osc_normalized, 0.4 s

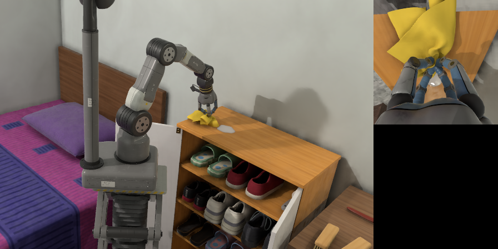R 310 -328 523, 22 -24 -95, -7 -97 23, 2, tips 0 -13 123, 7 0 122, 0 3 119, -7 0 121. Camera -1380 -77 1279, 90 -8 -44, -5 -99 9

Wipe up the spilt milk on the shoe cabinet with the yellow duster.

[-0.133, -0.110, -0.011, -0.017, -0.009, -0.109, 1.00, 0.000, 0.000, 0.000, 0.000, 0.000, 0.000, 0.000, 0.000, 0.000, 0.000, 0.000, 0.000]
